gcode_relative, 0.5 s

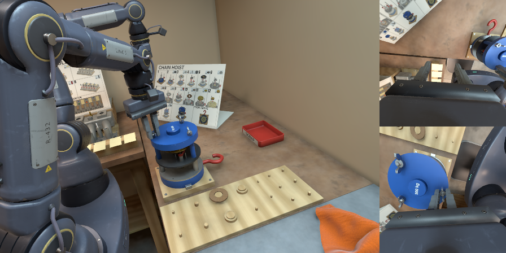R 322 86 202, 1 0 -100, -95 -32 -1, 15. L 370 346 314, 0 0 -100, 1 -100 0, 62. Base. Camera 300 -563 525, 19 87 -45, 95 -28 -16

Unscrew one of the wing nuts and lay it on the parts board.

T1 G91 G1 X-0.5 Y0.1 Z-0.6 A-0.1 B0.1 C37.0 S45.7
